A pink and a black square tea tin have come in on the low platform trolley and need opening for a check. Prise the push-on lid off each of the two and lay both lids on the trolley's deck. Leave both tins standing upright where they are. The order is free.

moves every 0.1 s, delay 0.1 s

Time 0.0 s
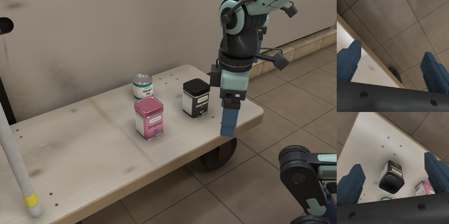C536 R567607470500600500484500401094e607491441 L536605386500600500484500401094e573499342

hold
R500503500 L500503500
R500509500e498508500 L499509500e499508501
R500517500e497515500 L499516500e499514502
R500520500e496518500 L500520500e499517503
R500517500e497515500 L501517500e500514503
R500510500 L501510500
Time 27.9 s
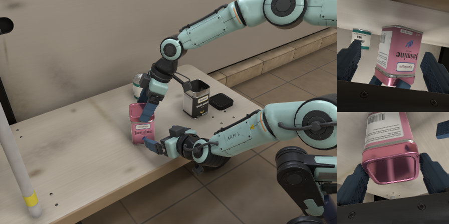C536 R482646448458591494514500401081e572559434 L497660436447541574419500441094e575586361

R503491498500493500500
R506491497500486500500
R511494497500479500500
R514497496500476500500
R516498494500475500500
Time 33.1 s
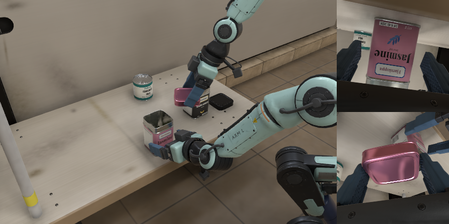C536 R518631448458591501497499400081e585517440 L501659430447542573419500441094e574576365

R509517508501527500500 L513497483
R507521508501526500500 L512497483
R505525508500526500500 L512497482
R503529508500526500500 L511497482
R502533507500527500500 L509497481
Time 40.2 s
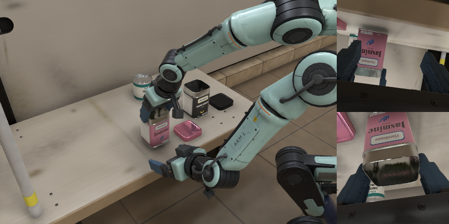C536 R492646446475591534419500441073e562550396 L502658412448547571419500441094e570566364

R487502527
R490504521
R494506514
R496506508
R499505504
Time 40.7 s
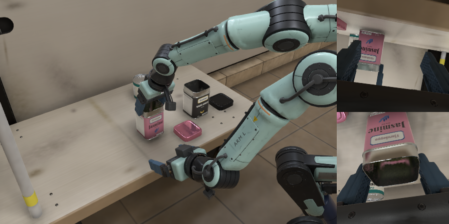C536 R488647455475591534419500441073e563560407 L502658412448547571419500441094e570566364

hold
hold
hold
R500500500500500500521
hold
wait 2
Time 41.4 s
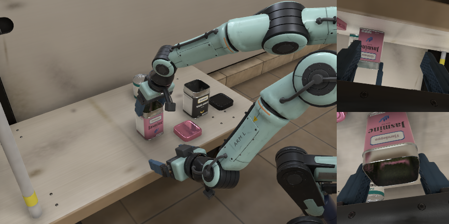C536 R488648456475591534419500441073e564562408 L502658412448547571419500441094e570566364

hold
hold
R500498499
R501487498
R502472496
R506454491e496450478
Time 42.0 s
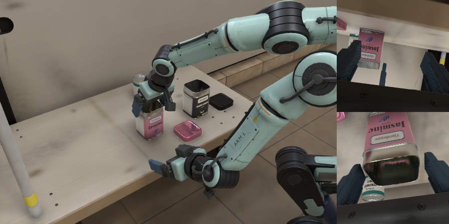C536 R488647456475591534419500441094e563561408 L502658412448547571419500441094e570566364

R511442485
R520438480
R526441478
R523459483
R515477489
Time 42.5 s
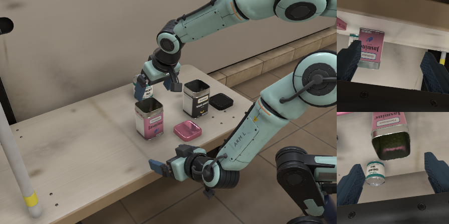C536 R492627450474590534419499441094e564537397 L502658412448547571419500441094e570566364

hold
R502498499
hold
hold
hold
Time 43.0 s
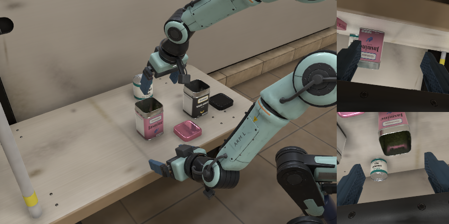C536 R496621447475590534419500441094e566529394 L502658412448547571419500441094e570566364

hold
hold
hold
hold
hold
